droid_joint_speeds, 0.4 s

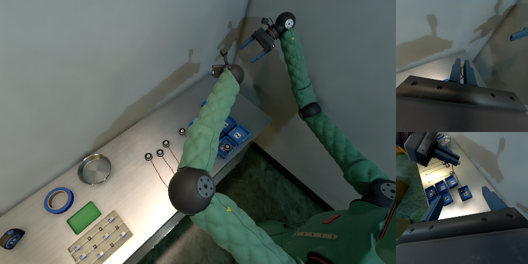R joints 70 28 -16 79 -90 103 -35, 911 -264 325, 18 79 -59, 98 -22 1, 90. L joints 125 19 -115 91 -101 37 56, 937 -113 300, 71 -41 -57, -50 -86 0, 9. Torso joints 461. Camera 414 497 1041, 36 -36 -86, -62 -78 6

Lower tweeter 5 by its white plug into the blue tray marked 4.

[0.00, 0.00, 0.00, 0.00, 0.00, 0.00, 0.00, 0.18, 0.00, 0.00, 0.00, 0.00, 0.00, 0.00, 0.00, 1.00, 0.000]
